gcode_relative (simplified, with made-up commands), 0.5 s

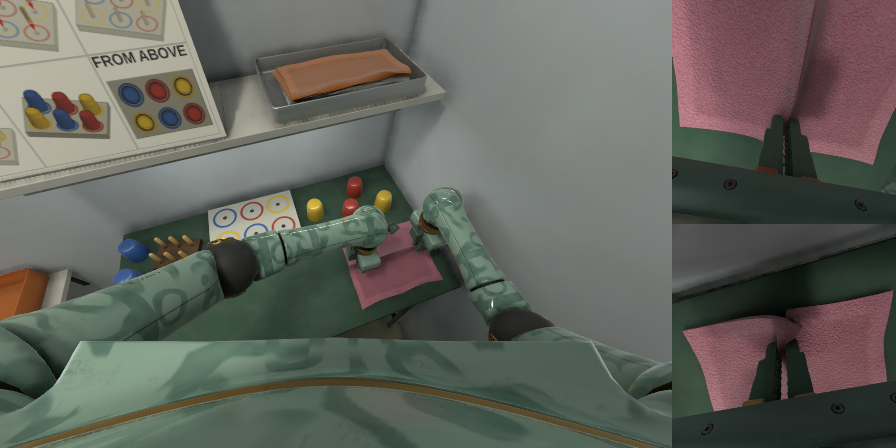R 434 -249 31, 1 -1 -100, -95 -31 0, 8. L 377 -72 31, 1 0 -100, -96 -29 -1, 4. Base. Head 0 58. Camera 99 0 691, 53 0 -85, 0 -100 0

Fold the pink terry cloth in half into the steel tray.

T1 G91 G1 X-0.7 Y1.8 Z42.8 A0.4 B0.1 C0.1 S5.7
T2 G91 G1 X-0.5 Y1.1 Z43.5 A-0.1 B-0.3 C0.0 S0.0
